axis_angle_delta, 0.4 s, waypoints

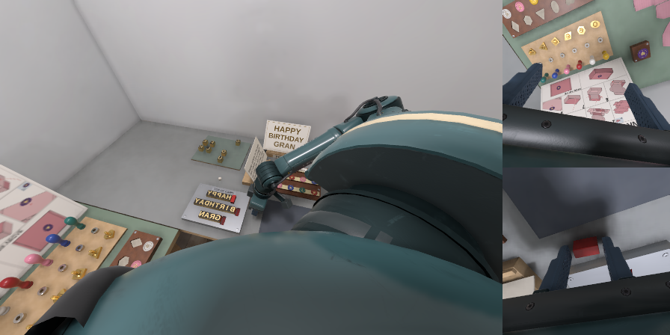R 300 -264 25, 12 7 -99, -48 88 0, 42. L 433 392 400, 0 0 -100, 0 100 0, 110. Base. Head -41 49. Camera 88 -51 594, 49 -43 -75, -66 -75 0

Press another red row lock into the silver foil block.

right position: 0.0 0.0 0.0; gripper: 0.0
base: 0.0 0.0 0.0
